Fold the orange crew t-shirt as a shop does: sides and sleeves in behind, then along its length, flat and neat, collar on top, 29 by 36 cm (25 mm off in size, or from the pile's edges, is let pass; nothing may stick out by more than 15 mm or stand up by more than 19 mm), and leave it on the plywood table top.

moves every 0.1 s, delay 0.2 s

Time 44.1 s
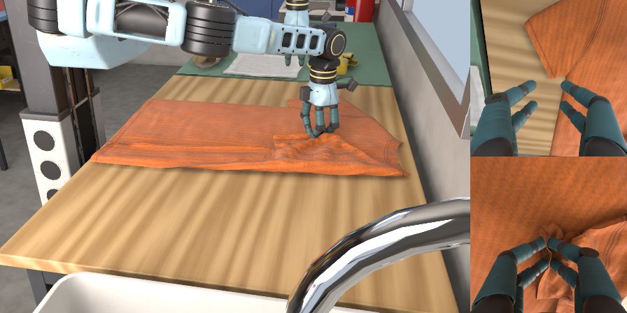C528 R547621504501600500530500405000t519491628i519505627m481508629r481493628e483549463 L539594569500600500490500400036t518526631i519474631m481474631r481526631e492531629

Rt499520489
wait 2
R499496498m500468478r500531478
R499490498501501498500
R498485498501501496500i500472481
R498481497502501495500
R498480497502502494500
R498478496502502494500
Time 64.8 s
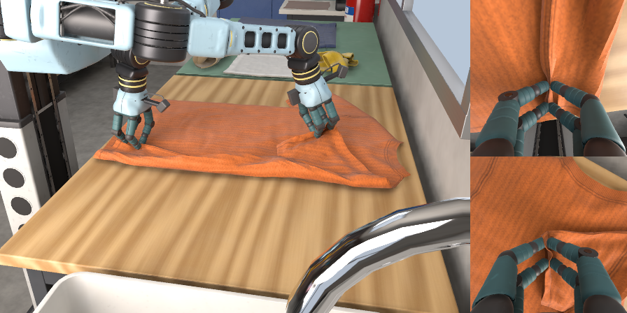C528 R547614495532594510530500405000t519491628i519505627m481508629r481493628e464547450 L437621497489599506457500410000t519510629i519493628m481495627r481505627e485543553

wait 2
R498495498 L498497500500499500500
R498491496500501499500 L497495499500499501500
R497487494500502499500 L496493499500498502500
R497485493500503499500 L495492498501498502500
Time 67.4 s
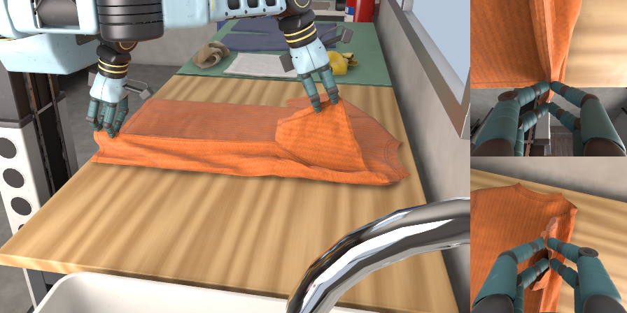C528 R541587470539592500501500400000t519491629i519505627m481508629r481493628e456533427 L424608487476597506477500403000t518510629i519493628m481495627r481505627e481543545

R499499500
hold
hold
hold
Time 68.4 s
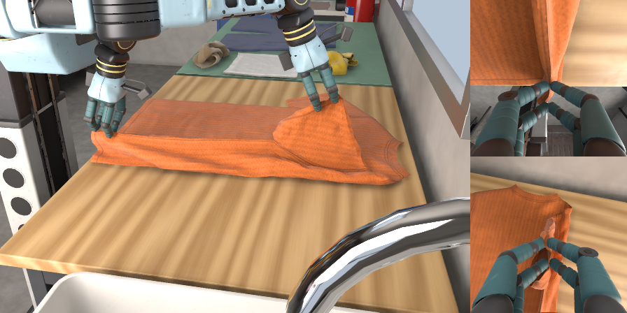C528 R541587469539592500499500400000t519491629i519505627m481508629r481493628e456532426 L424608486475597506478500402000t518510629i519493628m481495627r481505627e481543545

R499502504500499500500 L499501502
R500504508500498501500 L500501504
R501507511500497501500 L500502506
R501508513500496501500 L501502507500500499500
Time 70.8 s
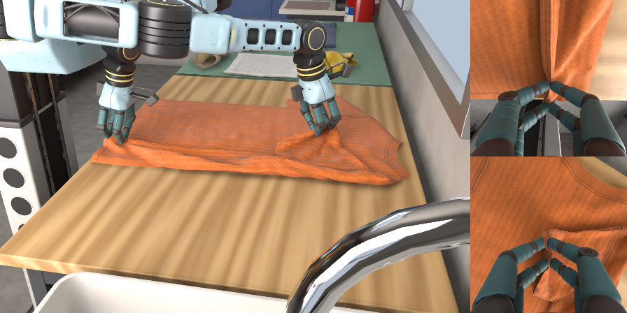C528 R547614494526596508531500405000t519491628i519505627m481508629r481493628e465548457 L427618497481598505478500402000t518510629i519493628m481495627r481505627e484544551

R499506504499498500500
R498503502
hold
R498499500500500500500 L499500500
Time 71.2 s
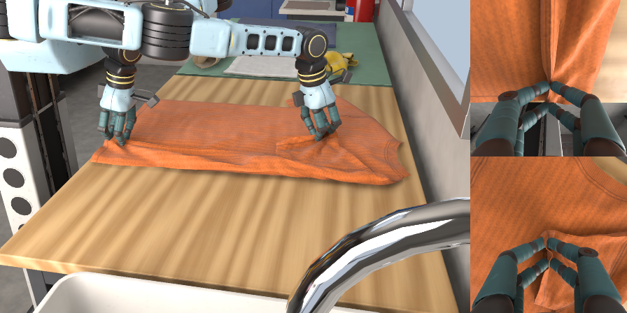C528 R547617496525597508533500406000t519491628i519505627m481508629r481493628e464550461 L427619498481598504478500402000t518510629i519493628m481495627r481505627e484544552

hold
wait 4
R498499499
hold
hold
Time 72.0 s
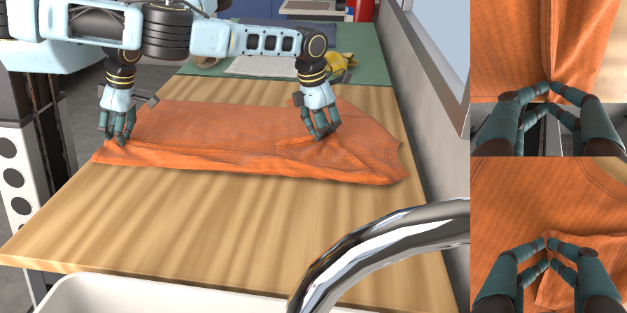C528 R547617496525597509533500406000t519491628i519505627m481508629r481493628e464550461 L427619498481598504478500402000t518510629i519493628m481495627r481505627e484544552

hold
R498500502 L500500503
R498500503 L501500505
R499501504500500499500 L502500507
R500501505 L502500508
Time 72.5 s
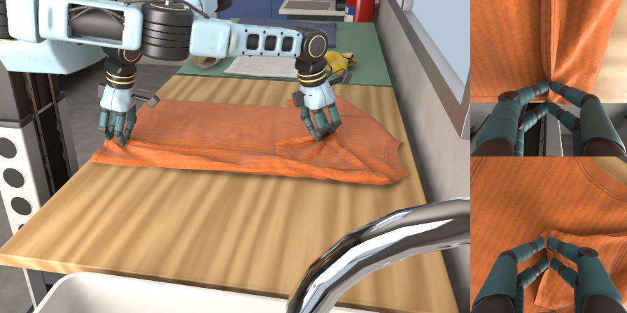C528 R547617496525597509533500406000t519491628i519505627m481508629r481493628e464550461 L427619498481598504478500402000t518510629i519493628m481495627r481505627e484544553

R500501504501500499500 L502500508
R499501504501500499500 L502499507t500480490i500528482m500525483r500475483
Rt500515493i500480488m500475486r500524486 L501499505t500486494i500520489m500518490r500482490
R498500502t500503499i500497498m500493497r500506497 L500500503t500489495i500517491m500514492r500486492
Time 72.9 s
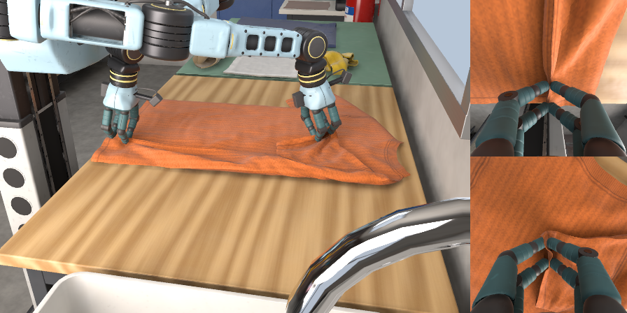C528 R548618498526596509533500406000t519491628i519505627m481508629r481493628e464550463 L429619501481598504478500402000t518510629i519493628m481495627r481505627e485544555

R498499502t500494502i500510503m500506502r500493502 L499500503t500493497i500511495m500509496r500491496
R497499503t500490502i500515503m500511502r500488502 L499500503t500502500i500498500m500497501r500504501
R497498504t500489503i500516504m500513503r500486503 L500499504t500508502i500489502m500488503r500512503
R496498504t500492501i500511502m500510501 L500499505t500510502i500487503m500487503r500513503
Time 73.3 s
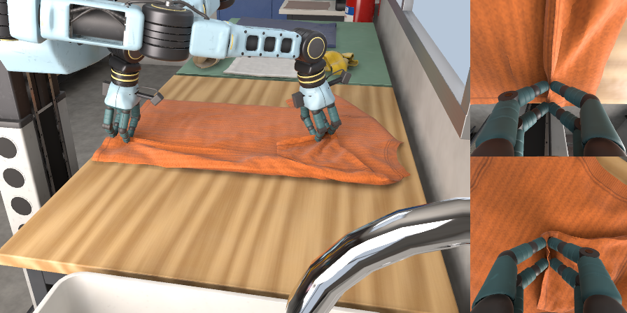C528 R548618499526596509533500406008t519487630i519511629m481511630r481489630e464550463 L429619502481598504478500402001t518510629i519493629m481494628r481506628e486543556

R496498505i500505501r500494501 L500499506t500510501i500486502m500487502r500513502
R496499506t500496500i500504500m500505500r500496500 L500499507i500492501
R495499508 L501500508t500505500i500494500m500493500r500507500
R495499509t500495500i500505500m500505500r500495500 L501500510t500505500i500494500m500493500r500507500
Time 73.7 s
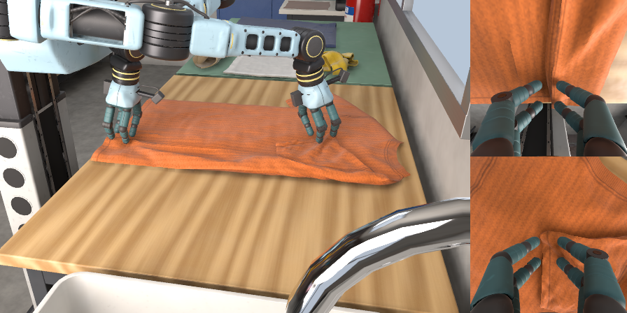C528 R547618501526596509533500406026t519479631i519521631m481521631r481478632e464550464 L429619504481598504478500402025t518521631i519480631m481481631r481519631e486543558

R494498511 L501499512
R493498512r500497500 L501499513
R493498513 L502499514
R493498513 L502498514
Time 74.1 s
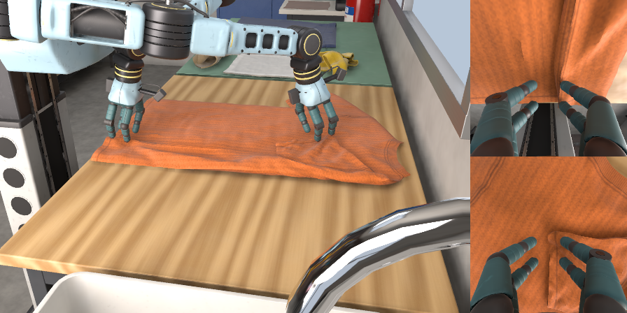C528 R546618504526596509533500406035t519474631i519526631m481526631r481474631e464550465 L430619508481598504478500402035t518525631i519474631m481474631r481526631e487542561

R493496513500500499500 L502496514
R493493513 L502494514501500501500
R493489512 L502490513
R494486511501500498500 L502486511501500502500
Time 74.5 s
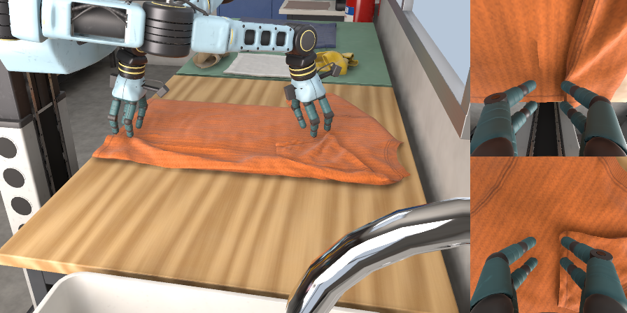C528 R544617509527596509533500406036t519474631i519526631m481526631r481474631e464549465 L431617513481598504478500402036t518526631i519474631m481474631r481526631e488541566

R495482509 L501482509
R496481506501500498500 L500482507501500502500
R496486503 L499487504
R497492501 L499493502
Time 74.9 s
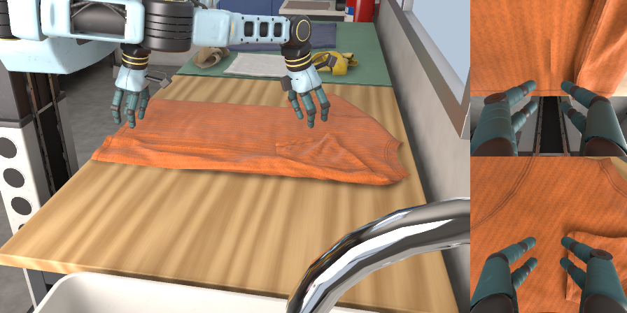C528 R543611513529595510533500406036t519474631i519526631m481526631r481474631e465546464 L432612516479598504478500402036t518526631i519474631m481474631r481526631e489538571

R498497500
hold
hold
hold
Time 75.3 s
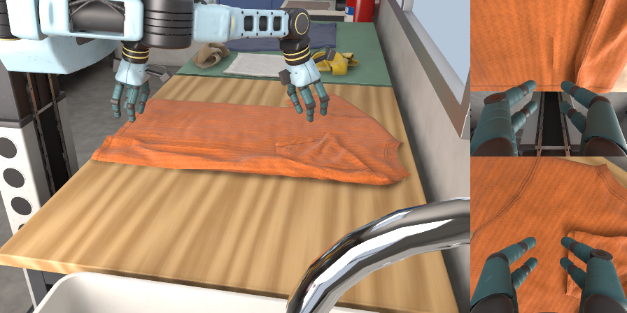C528 R543609513529595510533500406036t519474631i519526631m481526631r481474631e465545463 L432610517478597505478500402036t518526631i519474631m481474631r481526631e489537572

hold
L499500499
L499500498
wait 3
B500501499
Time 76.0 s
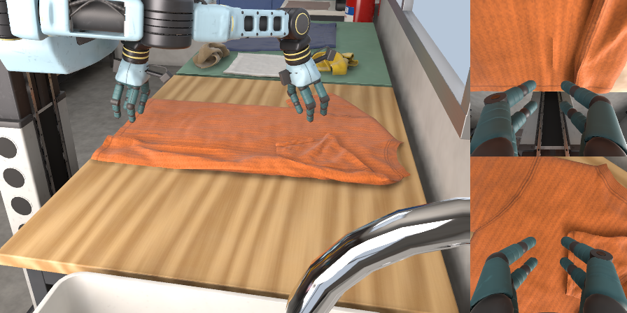C528 R543609513529595510533500406036t519474631i519526631m481526631r481474631e465545463 L432610516478597505478500402036t518526631i519474631m481474631r481526631e489537572

B500509495
B500523488
B500535482
B501539481
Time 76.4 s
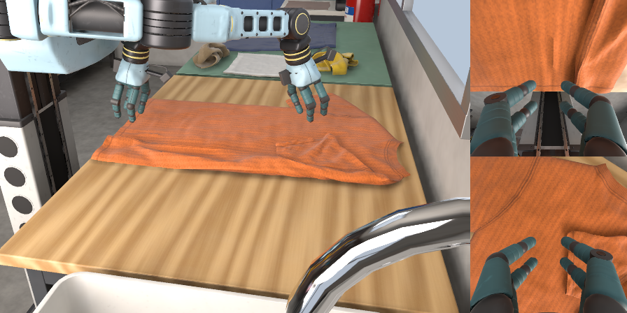C528 R543609513529595510532500405036t519474631i519526631m481526631r481474631e465545464 L432610518478597506477501403036t518526631i519474631m481474631r481526631e489537573

B501533484
B500519491
R498499494501500499500
hold
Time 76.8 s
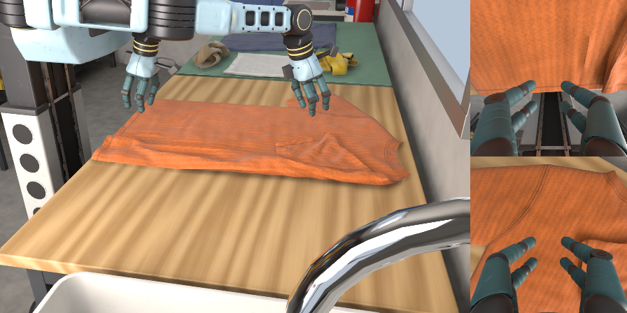C528 R547610523529595507527499404036t519474631i519526631m481526631r481474631e465545476 L437610534478597506472499404036t518526631i519474631m481474631r481526631e496537583

hold
hold
hold
hold
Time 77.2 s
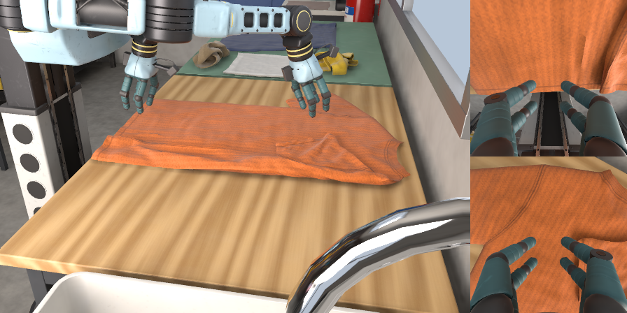C528 R546609520530595509527500404036t519474631i519526631m481526631r481474631e465545475 L435610531479597507472501404036t518526631i519474631m481474631r481526631e496537583

hold
hold
R493497496500501501500 L508498505500499499500
R488496495 L519496512500498499500
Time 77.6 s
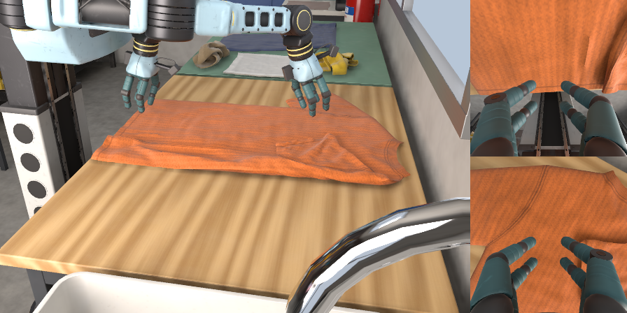C528 R546609521530595508527500404036t519474631i519526631m481526631r481474631e465545475 L436610531479597506472500404036t518526631i519474631m481474631r481526631e496537583

R483495494500502502500 L528494517500497499500
R480494494500502503500 L532494520500497499500
R477493493500503503500 L536494521500497499500
R474494493500503503500 L539494522501496498500
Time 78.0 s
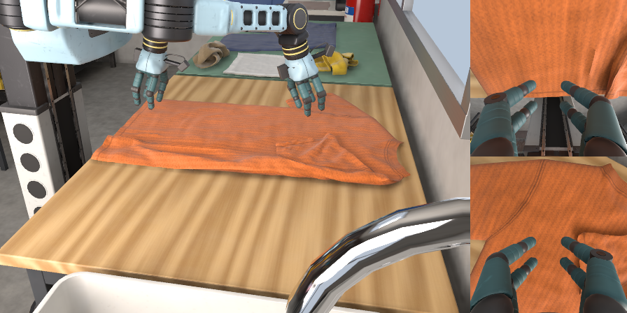C528 R541608519529596508525500403036t519474631i519526631m481526631r481474631e465544469 L444609536479598505475500403036t518526631i519474631m481474631r481526631e496535594

R471494494500503504500 L543493523501496498500
R468494495500503504500 L545493525501496498500
R465494496500504505500 L549493526501496498500
R462495497500504505500 L551494526501495498500
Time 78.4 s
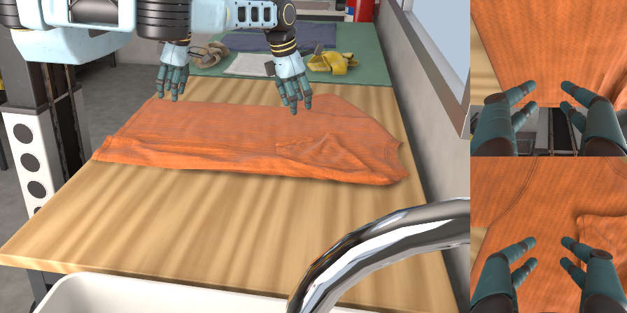C528 R533606517526596507522501402036t519474631i519526631m481526631r481474631e464542463 L458607543480598505479500402036t518526631i519474631m481474631r481526631e495533607

R460495498500504505500 L553494526501495497500
R457496499499504505500 L555494526501495497500
R455497502499504505500 L557494526501495497500e486495524
R453498504499504505500 L558495526501494497500
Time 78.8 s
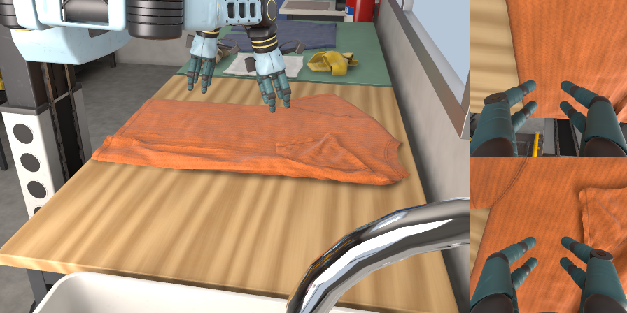C528 R518604517521598506517502401036t519474631i519526631m481526631r481474631e461539453 L479604552482598504486501401036t518526631i519474631m481474631r481526631e488532625

R452498507500504505500 L558496525501494497500
R452499509500504506500 L558497524501494497500
R451499512500505506500 L558498522501494497500
R451500514500505506500 L557498521501494497500
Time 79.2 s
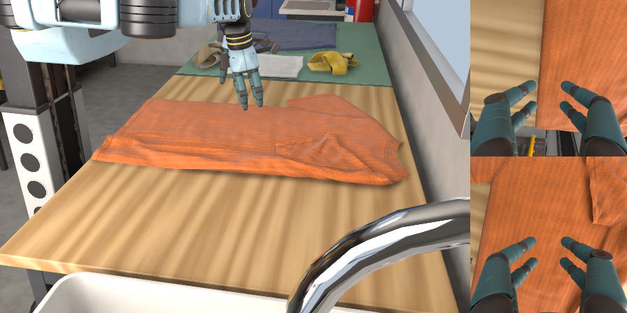C528 R502604520516599505512503401036t519474631i519526631m481526631r481474631e459538449 L499603561484599503493501400036t518526631i519474631m481474631r481526631e485532630

R451501517500505506500 L556499519501494497500
R451502519500504506500 L554500517500494497500
R453503522500504506500 L552501515500494496500
R454504524499505506500 L550502514501494496500e510500484
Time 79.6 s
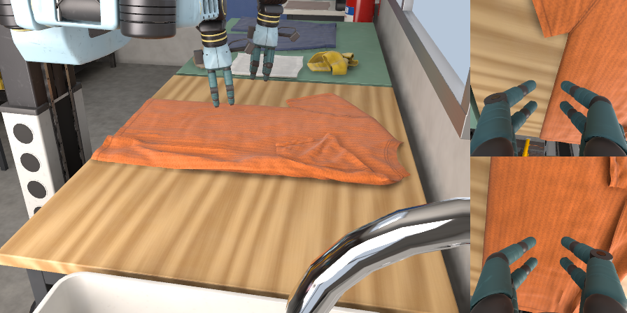C528 R485604526510599504505503400036t519474631i519526631m481526631r481474631e460538451 L520603567486599502500502400036t518526631i519474631m481474631r481526631e485533629

R456505525499505506500 L547503512501494496500e511501482
R458505527500505505500 L545504510501494496500e512502479
R461506528500504505500 L542504508500494497500
R464506528500504505500 L539505506500494497500
